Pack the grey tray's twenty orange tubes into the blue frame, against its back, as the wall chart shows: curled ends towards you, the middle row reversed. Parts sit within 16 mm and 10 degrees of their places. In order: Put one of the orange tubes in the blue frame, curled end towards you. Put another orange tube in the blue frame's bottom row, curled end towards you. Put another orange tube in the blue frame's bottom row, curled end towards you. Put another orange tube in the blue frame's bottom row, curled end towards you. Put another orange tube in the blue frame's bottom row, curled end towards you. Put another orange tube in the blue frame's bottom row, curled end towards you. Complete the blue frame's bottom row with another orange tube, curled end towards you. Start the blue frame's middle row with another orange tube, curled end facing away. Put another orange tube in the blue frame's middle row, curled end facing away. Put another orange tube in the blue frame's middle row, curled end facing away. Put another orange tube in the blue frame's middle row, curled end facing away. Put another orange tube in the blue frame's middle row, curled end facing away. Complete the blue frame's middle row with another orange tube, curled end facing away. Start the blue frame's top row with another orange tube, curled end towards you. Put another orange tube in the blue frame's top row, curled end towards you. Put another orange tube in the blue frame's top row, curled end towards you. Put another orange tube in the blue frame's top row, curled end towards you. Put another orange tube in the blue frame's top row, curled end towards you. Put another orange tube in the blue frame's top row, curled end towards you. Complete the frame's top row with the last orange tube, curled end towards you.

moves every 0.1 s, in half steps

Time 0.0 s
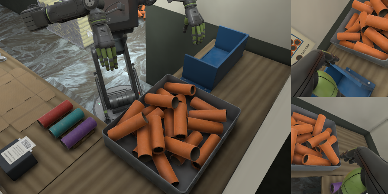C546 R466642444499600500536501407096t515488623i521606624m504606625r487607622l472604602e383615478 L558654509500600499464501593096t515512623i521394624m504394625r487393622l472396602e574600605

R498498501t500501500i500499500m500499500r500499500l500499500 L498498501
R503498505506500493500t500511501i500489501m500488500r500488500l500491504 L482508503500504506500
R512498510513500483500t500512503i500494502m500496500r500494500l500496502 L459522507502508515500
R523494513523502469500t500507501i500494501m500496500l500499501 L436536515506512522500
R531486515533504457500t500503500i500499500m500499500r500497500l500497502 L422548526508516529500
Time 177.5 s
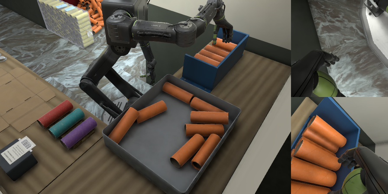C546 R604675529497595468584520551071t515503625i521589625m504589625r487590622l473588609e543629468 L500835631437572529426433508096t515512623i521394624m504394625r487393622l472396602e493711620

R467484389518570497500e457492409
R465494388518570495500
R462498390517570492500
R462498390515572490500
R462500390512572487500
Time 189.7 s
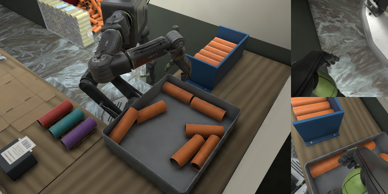C546 R533674458461588528592540502070t515504625i521589625m504589625r487590622l473591609e463631415 L500835631438572530426433508096t515512623i521394624m504394625r487393622l472396602e493711621

R413510409506524516500
R411516409506524514500e399524526
R411522409508524515500e406528532
R411526409508522515500
R415530410509522513500
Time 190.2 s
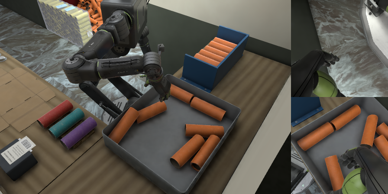C546 R509679433459580544584552486070t515504625i521589625m504589625r487590622l473591609e436638422 L500835631438572530426433507096t515512623i521394624m504394625r487393622l472396602e493711621

R415534410509522511500
R417534412509522511500e455510527
R417534417509522511500e467510522
R424532423508520508500e480504513
R436526432506516508500e487500509
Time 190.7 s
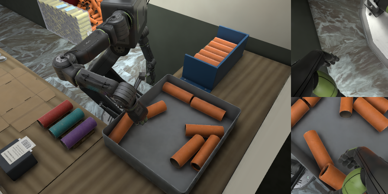C546 R487689411463571559575561474070t515504625i521589625m504589625r487590622l473591609e424640429 L500835631438572530426433508096t515512623i521394624m504394625r487393622l472396602e493711621

R455518454505510505500
R475510472503506503500
R491502489
R501498498
hold
hold
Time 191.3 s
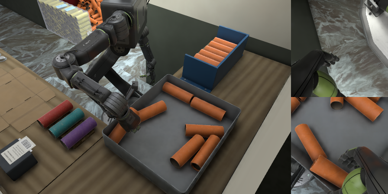C546 R481690405464569562573562473070t515504625i521589625m504589625r487590622l473591609e423640429 L500835631438572530426433507096t515512623i521394624m504394625r487393622l472396602e493711621

hold
hold
R505498504
R509498507
hold
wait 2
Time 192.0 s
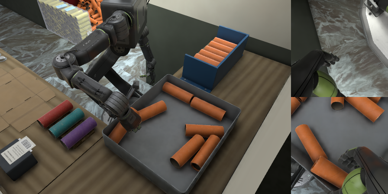C546 R482690406464569562573563473070t515504625i521589625m504589625r487590622l473591609e424640429 L500835631438572530426433508096t515512623i521394624m504394625r487393622l472396602e493711621

R503502503
R503510505
R502534507
R500554506
R496556505
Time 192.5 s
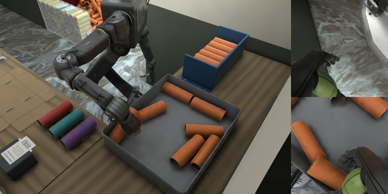C546 R482699407464569562573563473070t515504625i521589625m504589625r487590622l473591609e424640429 L500835631438572530426433507096t515512623i521394624m504394625r487393622l472396602e493711621

R494550507
R496542507e497510503
R499534504t500505500i500494500m500494500r500494500l499495501
R501526502t500511500i500488500m500488500r500488500l499488501
R501520502t500502500i500488500m500488500r500488500
